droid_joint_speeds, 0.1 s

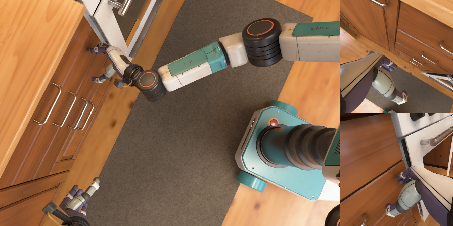R joints 59 -4 -66 50 -21 -57 152, 759 77 684, 71 46 -54, 54 -84 0, 73, tips 15 4 122, 22 94 122, 4 91 123, -12 91 119, -28 91 103. L joints 69 67 -54 82 -93 76 -102, 595 387 821, 0 -73 -69, -50 -59 63, 72, tips 15 -4 122, 21 -91 122, 4 -91 122, -12 -91 119, -28 -92 103. Torso joints 258. Camera 456 197 1671, 3 -9 -100, -90 -43 1

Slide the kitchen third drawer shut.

[0.12, -0.03, -0.17, -0.13, 0.14, 0.04, 0.09, 0.22, 0.000, 0.000, 0.000, 0.000, 0.000, 0.000, 0.000, 0.000, 0.000, 0.000, 0.000, 0.000, 0.000, 0.000, 0.000, 0.01, -0.01, 0.00, -0.02, 0.00, 0.01, -0.01, 0.22, 0.000, 0.000, 0.000, 0.000, 0.000, 0.000, 0.000, 0.000, 0.000, 0.000, 0.000, 0.000, 0.000, 0.000, 0.000, -0.003]
